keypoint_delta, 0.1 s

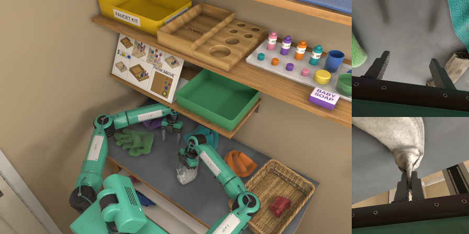R -21 1289 867, -42 88 -23, 48 0 -88, 6. L -72 1294 1090, -8 95 -30, 96 -1 -29, 76. Base. Camera 1362, -3 71 70, 100 4 0

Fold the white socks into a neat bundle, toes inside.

R519514509478483485474484493 L500500500 B500500500
